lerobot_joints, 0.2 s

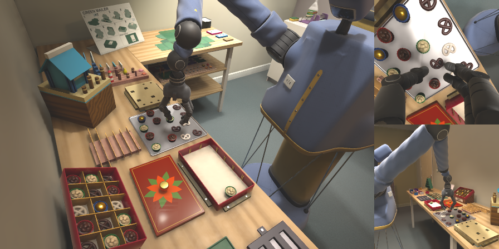R joints 131 28 -127 122 -58 22 27, 641 -117 74, 0 0 -100, -88 47 0, 35, tips 0 -30 176, 15 28 178, -15 28 178. Torso joints 498. Base. Camera 855 598 674, -26 -71 -65, -95 31 5
{"j1.pos": 131.0, "j2.pos": 27.8, "j3.pos": -127.3, "j4.pos": 121.8, "j5.pos": -58.4, "j6.pos": 22.0, "j7.pos": 26.5, "grip.pos": 23, "thumb_x.pos": 0.0, "thumb_y.pos": -29.7, "thumb_z.pos": 176.2, "index_x.pos": 15.2, "index_y.pos": 27.9, "index_z.pos": 177.8, "middle_x.pos": -15.2, "middle_y.pos": 27.7, "middle_z.pos": 177.8, "t1.pos": 497.9, "forward.pos": 0.0, "left.pos": 0.0, "turn_left.pos": 0.0}

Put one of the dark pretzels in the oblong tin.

{"j1.pos": 129.9, "j2.pos": 28.0, "j3.pos": -127.4, "j4.pos": 122.2, "j5.pos": -57.9, "j6.pos": 20.3, "j7.pos": 27.1, "grip.pos": 19, "thumb_x.pos": 0.0, "thumb_y.pos": -26.3, "thumb_z.pos": 175.2, "index_x.pos": 15.2, "index_y.pos": 24.9, "index_z.pos": 176.9, "middle_x.pos": -15.2, "middle_y.pos": 24.6, "middle_z.pos": 176.9, "t1.pos": 497.9, "forward.pos": 0.0, "left.pos": -0.1, "turn_left.pos": 0.0}
